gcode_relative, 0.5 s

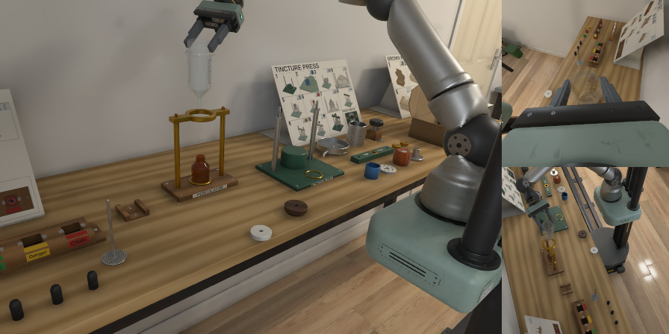R 559 349 1233, -27 74 -62, 93 38 4, 57. Camera -243 859 1353, 69 -59 -42, -63 -77 6

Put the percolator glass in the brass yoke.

G91 G1 X5.3 Y-5.2 Z-53.4 A1.5 B2.3 C-1.6 S47.1
